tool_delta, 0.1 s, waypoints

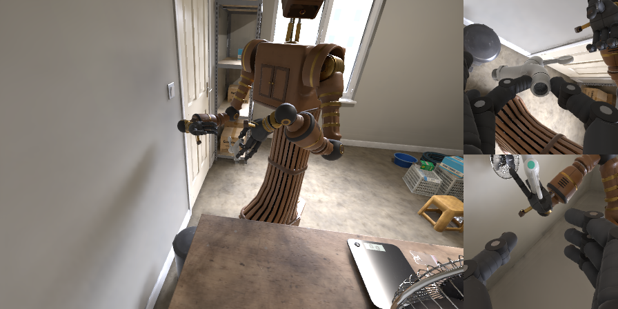R -92 421 982, 71 -18 -68, 70 2 72, 52, tips 0 -36 145, 23 34 147, 0 34 147, -23 34 146. L 60 386 815, -60 67 44, -8 -59 80, 17, tips 0 18 144, 23 -77 145, 0 -16 146, -23 -78 145. Camera 1491, 2 49 87, 100 -4 0

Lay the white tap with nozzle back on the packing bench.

R498501484508493500499t500500500i500500500m500500500r500500501 L487390429536475542486t500484494i500500500m500524489r500500500
